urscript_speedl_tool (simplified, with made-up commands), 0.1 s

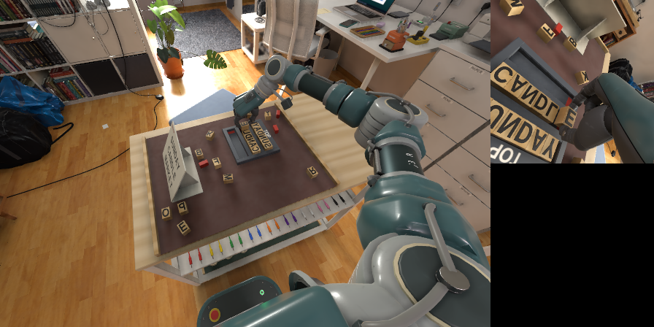R -5 492 535, -8 98 19, -93 0 -36, 14, tips 15 26 124, 15 66 125, 7 45 63, -10 43 56, -22 42 51. Base. Camera 550, 0 81 58, 100 0 0

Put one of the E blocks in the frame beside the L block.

speedl(in_tool([0.012, -0.001, 0.046, 0.00, 0.00, 0.00]), a=5)
rq_move(254)
set_thumb([0.000, 0.000, 0.000])
set_index([0.000, 0.000, 0.000])
set_middle([0.000, 0.000, 0.000])
set_ring([0.000, 0.000, 0.000])
set_little([0.000, 0.000, 0.000])
set_base([0.000, 0.000, 0.00])
